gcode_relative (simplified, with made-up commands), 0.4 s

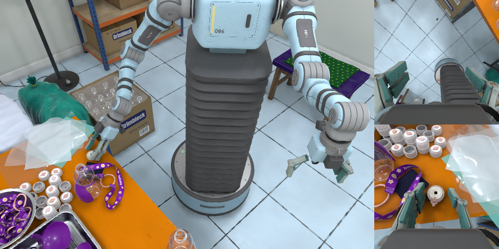R 308 -529 28, 44 -55 -71, -78 -62 0, 54. L 552 212 287, 0 0 -100, 0 -100 0, 120. Camera 988 -116 943, -68 -3 -73, -5 100 1

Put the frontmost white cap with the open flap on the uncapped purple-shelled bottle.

T1 G91 G1 X0.3 Y0.2 Z-0.1 A0.0 B0.0 C0.0 S29.6
